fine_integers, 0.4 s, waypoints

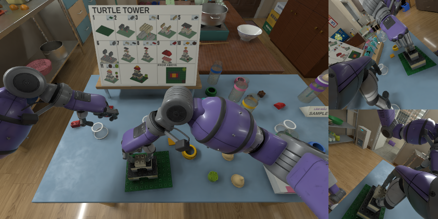R 313 73 876, -13 0 -99, -12 99 2, 16, tips 16 25 124, 16 68 125, 7 45 62, -10 43 55. L 425 208 898, 0 0 -100, -29 96 0, 32, tips 15 -14 110, 15 -79 110, 6 -43 74, -10 -40 66. Base. Head 0 52. Camera 159 0 1314, 61 0 -79, 0 -100 0
31278,7316,87643,1759,-30055,-139,1643,1641,2509,12404,1584,6830,12538,663,4475,6227,-992,4331,5523,42539,20804,89836,4665,-31055,-16,3231,1482,-1380,10982,1537,-7901,11022,574,-4321,7414,-989,-4028,6577,0,0,0,8,9085

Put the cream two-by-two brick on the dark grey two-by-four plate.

31846,5874,89994,1438,-30207,-124,2116,1643,2091,12404,1579,7336,12539,662,4426,6423,-991,4233,5719,43902,21740,91001,3703,-31252,11,2798,1525,-1700,10785,1562,-7633,10788,621,-4328,7368,-987,-4018,6547,11,-18,0,-14,9058
